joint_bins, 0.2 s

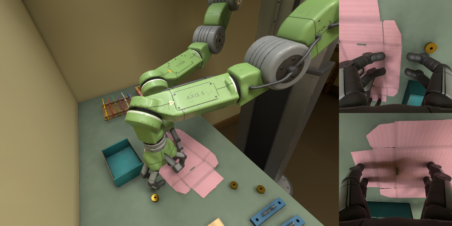R joints -11 -20 50 56 147 104 67, 434 -126 14, 1 0 -100, -4 100 0, 126, tips 18 -74 147, 18 74 147, -18 74 147, -18 -74 147. L joints -24 23 13 49 37 -108 -119, 508 -7 21, -8 0 -100, 100 3 -8, 39, tips 19 28 130, 18 -27 131, -18 -28 131, -18 27 130. Torso joints 818. Base. Camera 639 288 491, -41 -70 -59, -80 58 -13

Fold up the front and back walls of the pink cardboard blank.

128 128 128 128 128 128 128 238 128 128 128 128 128 128 128 128 128 128 128 128 129 136 120 118 125 139 122 79 128 128 128 128 128 128 128 128 128 128 128 128 128 128 128 128
